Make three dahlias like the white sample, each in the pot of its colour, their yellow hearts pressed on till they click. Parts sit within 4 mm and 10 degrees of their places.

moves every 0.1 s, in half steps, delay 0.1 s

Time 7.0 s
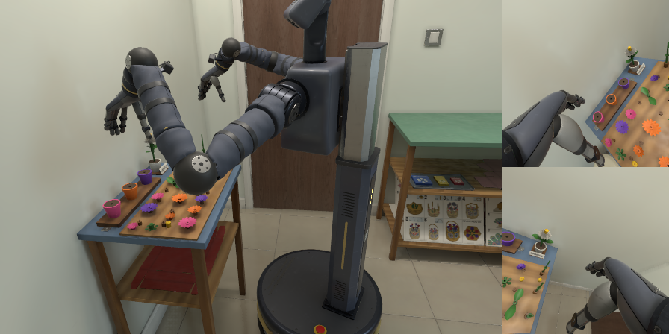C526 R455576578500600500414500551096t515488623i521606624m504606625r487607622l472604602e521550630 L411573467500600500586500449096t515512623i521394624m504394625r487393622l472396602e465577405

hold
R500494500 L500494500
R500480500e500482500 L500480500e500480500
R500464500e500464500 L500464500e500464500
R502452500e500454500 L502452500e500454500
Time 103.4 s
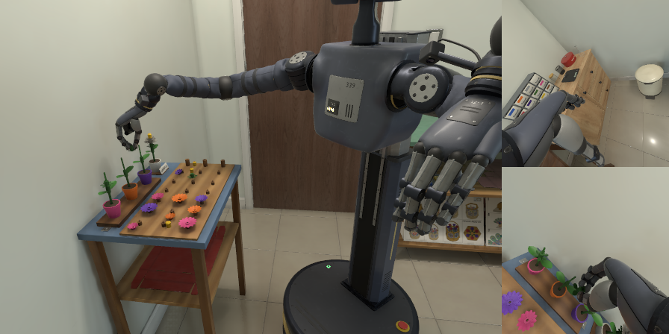C526 R392595503497600500400497492004t515538624i523559625m506555625r490543556l478542551e471564565 L555559338500600500585500553096t515512623i521394624m504394625r487393622l472396602e634564357

R500500500t499507498i500497499m500496498
hold
hold
hold
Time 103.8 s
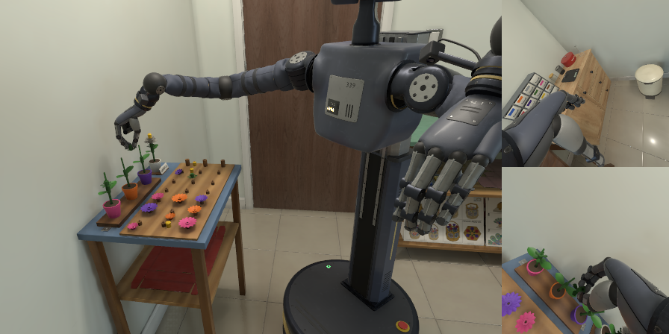C526 R392595503496600500400496492005t515537624i524559625m506555625r490543556l478542551e471564565 L555559338500600500585500553096t515512623i521394624m504394625r487393622l472396602e634564357

hold
R483504490504502499500
R466508480509506496500t500508497
R461508475511506493500t500509497i499496499
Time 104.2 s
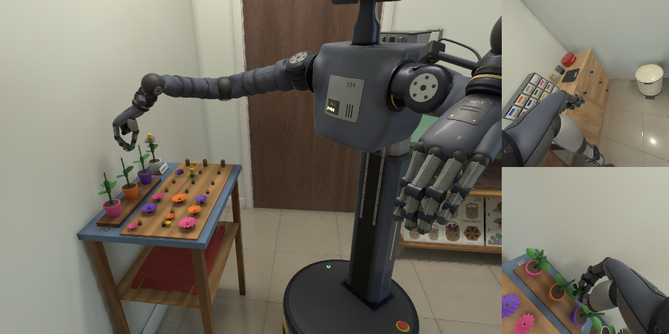C526 R389595501498600503400498494005t515537624i524559625m506555625r490543556l478542551e468565559 L555558338500600500585500553096t515512623i521394624m504394625r487393622l472396602e634564357

R466508480509506496500m500495498
R481510488t500510497i499495499e489494474
R493512498
R499512502
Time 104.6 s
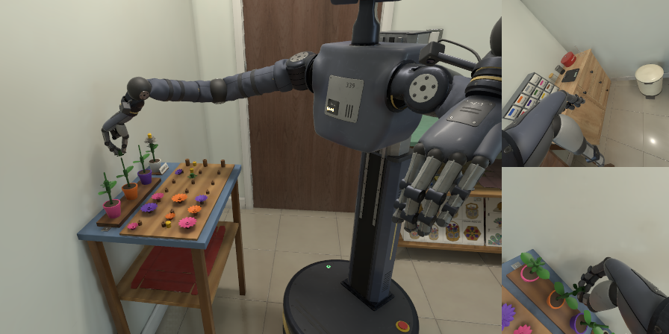C526 R384598498500600507400500497005t515538624i524559625m507556626r490543556l478542551e465564552 L555559338500600500585500553096t515512623i521394624m504394625r487393622l472396602e634564357

R500516500
R500518498
R502522500
R505534503
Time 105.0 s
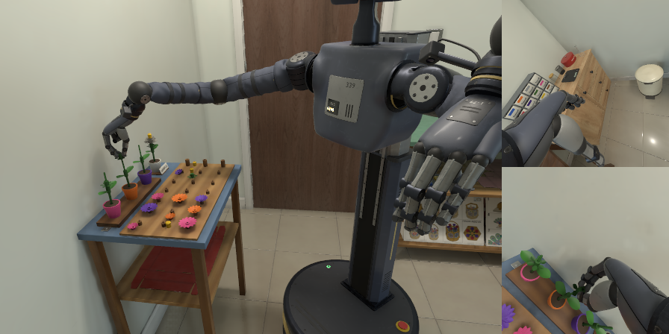C526 R384602498500600507400500497005t515538624i524559625m507556626r490543556l478542551e466565552 L554559338500600500585500553096t515512623i521394624m504394625r487393622l472396602e634564357

R505546503
R502544501
R502536500
R500520500
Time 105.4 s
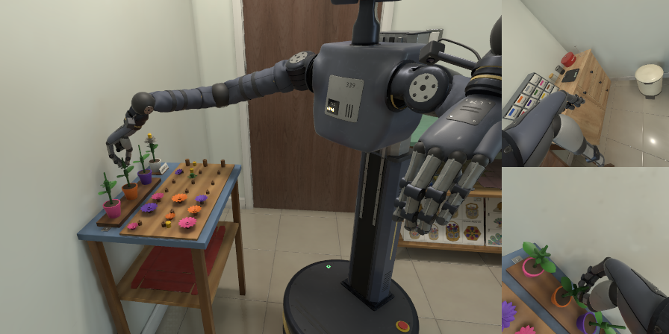C526 R384611499500600507400500497005t515538624i524559625m507556626r490543556l478542551e467569553 L554559338500600500585500553096t515512623i521394624m504394625r487393622l472396602e634564357

hold
hold
hold
Rt501507498i499496499m500496498
